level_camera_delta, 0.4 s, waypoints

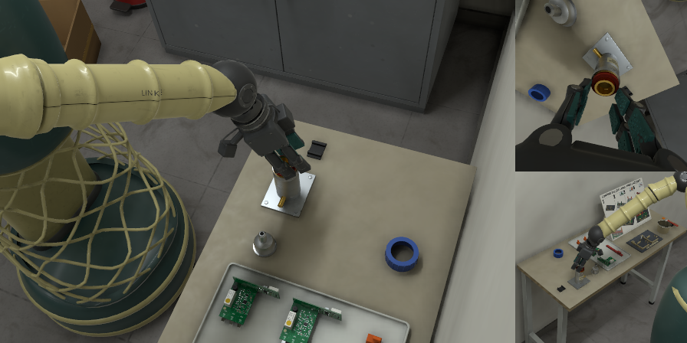R -47 916 609, 35 94 6, -17 1 99, 42. Camera 1037, -10 84 53, 99 12 0

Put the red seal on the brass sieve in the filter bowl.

R500503500500500500514
